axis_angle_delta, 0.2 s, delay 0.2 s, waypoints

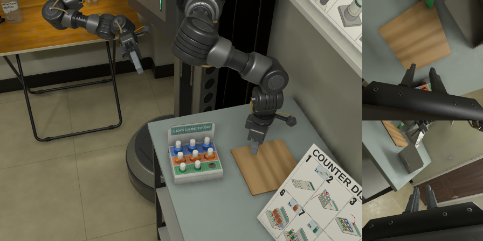R 306 181 1042, 27 93 -26, 35 16 92, 17. L 174 665 976, 0 0 -100, 88 48 0, 36. Base. Camera 897 1197 1964, -43 -55 -71, -80 60 2

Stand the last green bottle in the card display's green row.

right position: 0.0 0.1 0.0; rotation: 0.60 -0.38 0.70 0.3
left position: -4.7 2.7 -0.2; rotation: 0.90 0.31 0.31 0.3
base: 0.0 0.0 0.0
